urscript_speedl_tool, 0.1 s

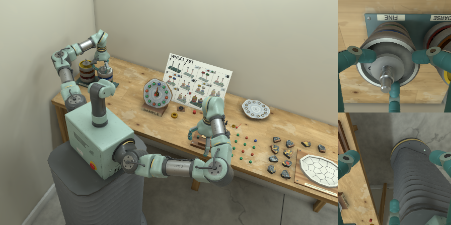R 263 1097 930, 0 100 0, -82 0 -58, 110, tips 0 -63 147, 54 31 147, -54 31 147. L -310 1258 1636, 0 100 -1, -99 0 -17, 56, tips 0 35 136, 32 -19 138, -32 -19 138. Base. Camera 1409, 7 70 71, 100 -10 0

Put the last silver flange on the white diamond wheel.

speedl(in_tool([0.000, 0.000, 0.000, 0.00, 0.00, 0.00]), a=5) # right
rq_move(58) # right
set_thumb([0.000, 0.000, 0.000]) # right
set_index([0.000, 0.000, 0.000]) # right
set_middle([0.000, 0.000, 0.000]) # right
speedl(in_tool([0.004, 0.001, -0.015, 0.00, 0.00, 0.00]), a=5) # left
rq_move(153) # left
set_thumb([0.000, 0.000, 0.000]) # left
set_index([-0.004, 0.011, -0.001]) # left
set_middle([0.000, 0.000, 0.000]) # left
set_base([0.000, 0.000, 0.00])
